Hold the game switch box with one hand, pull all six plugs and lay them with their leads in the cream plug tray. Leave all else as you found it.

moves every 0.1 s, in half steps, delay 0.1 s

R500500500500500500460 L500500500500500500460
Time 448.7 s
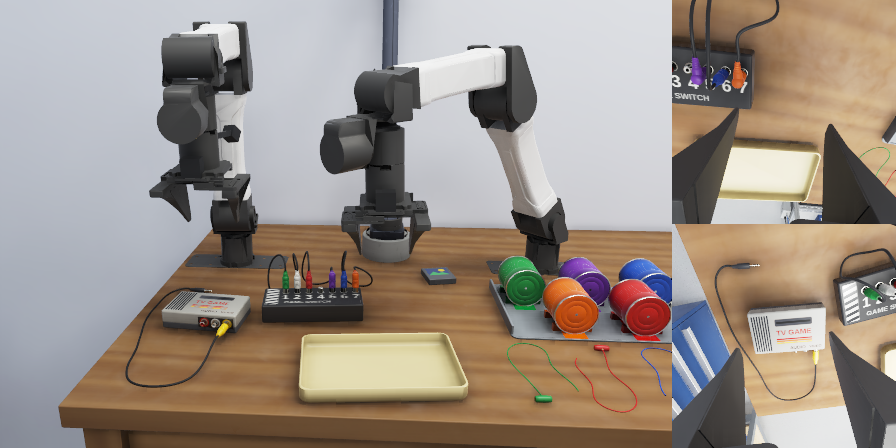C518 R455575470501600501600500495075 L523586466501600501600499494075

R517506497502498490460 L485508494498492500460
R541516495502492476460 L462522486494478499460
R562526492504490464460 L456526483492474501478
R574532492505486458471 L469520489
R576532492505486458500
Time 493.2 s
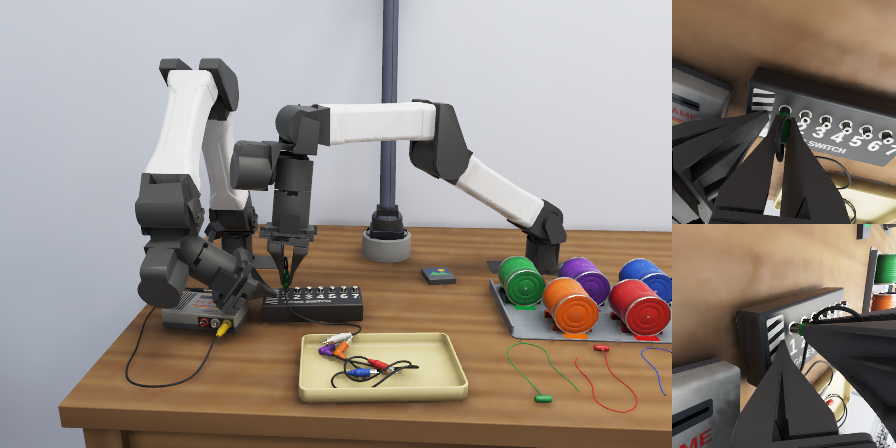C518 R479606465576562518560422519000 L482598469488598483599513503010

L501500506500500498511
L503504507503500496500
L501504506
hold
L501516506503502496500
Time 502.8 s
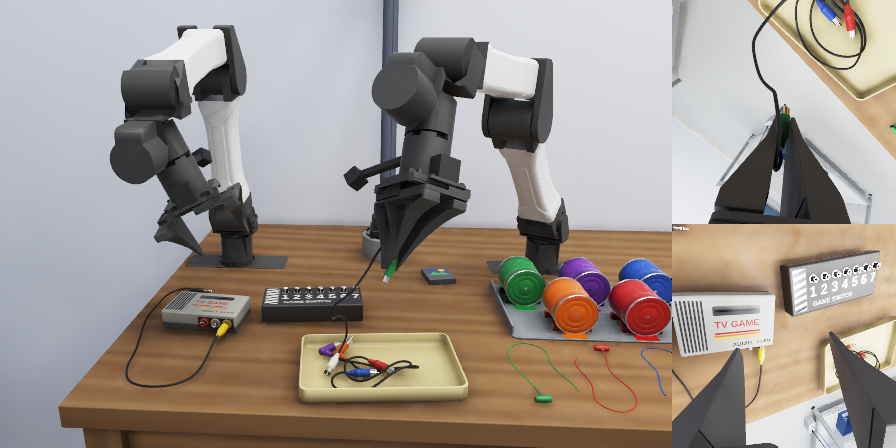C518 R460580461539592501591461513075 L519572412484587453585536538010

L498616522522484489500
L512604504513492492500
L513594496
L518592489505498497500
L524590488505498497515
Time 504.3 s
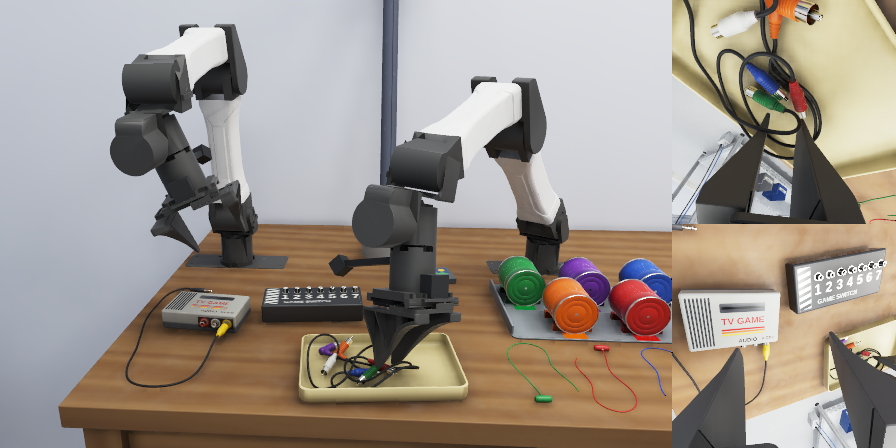C518 R460580461538593500592463513075 L521606415495594467582523553025

hold
L503464505
L505422507
L507386509
L506372511495500503540
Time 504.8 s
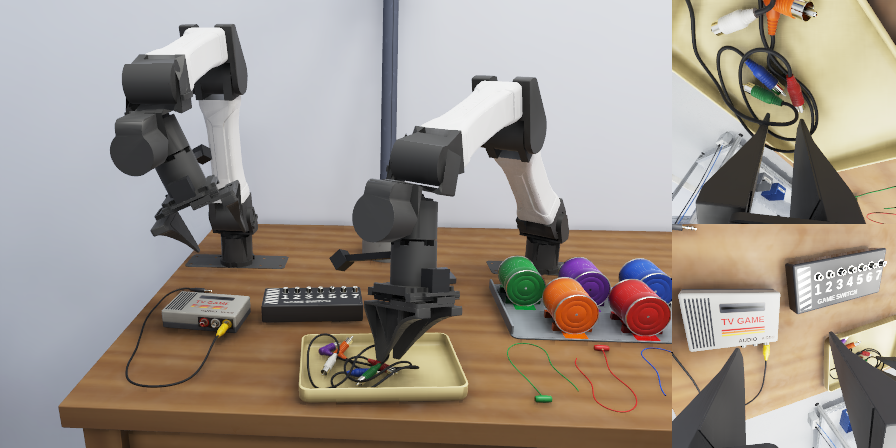C518 R460580461538593500592463513075 L521602416495595468582522553025

L524378516495496505540
L545392519495492505540
L571424522498486502519
L595454515500480500500
L617478515502476498500
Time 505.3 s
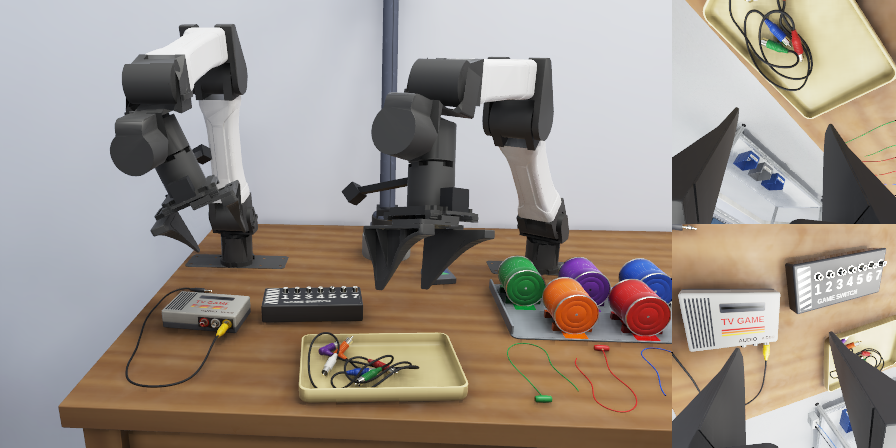C518 R460580461538593500592463513075 L527579419494594465580525555075

L624488512502474498500
L626488512502474498500
L617488513502474498500
L584490509
L543494507
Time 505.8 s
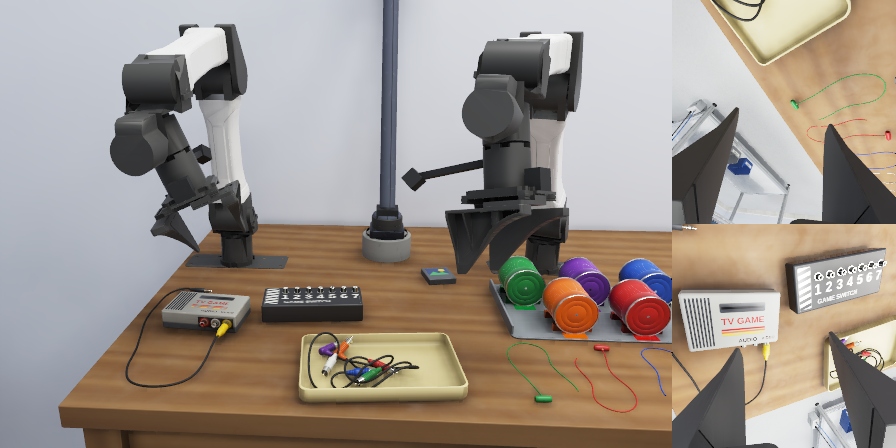C518 R460580461538593500592463513075 L552575422502594467569523569075

hold
hold
hold
hold
hold
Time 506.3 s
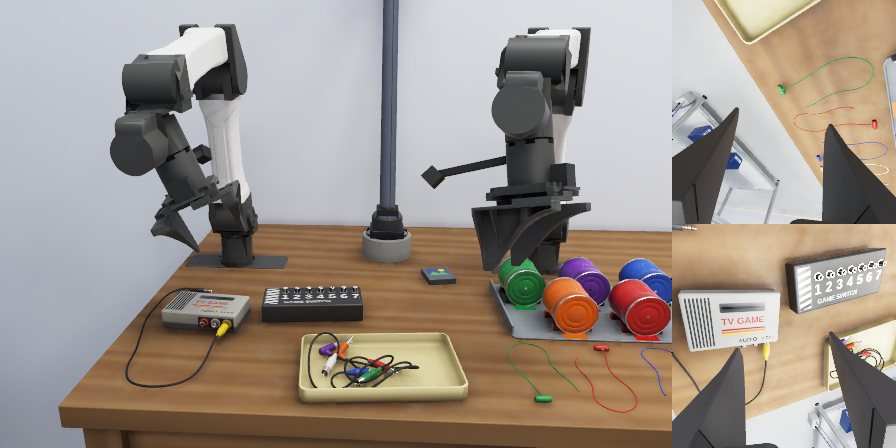C518 R460580461538593500592463513075 L558575422504595468566522572075

hold
hold
hold
hold
hold
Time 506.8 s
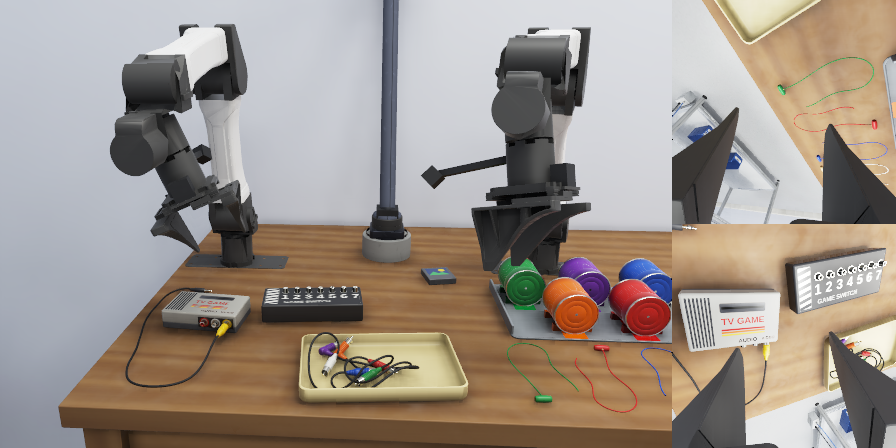C518 R460580461538593500592463513075 L558575422504595468566522572075

done
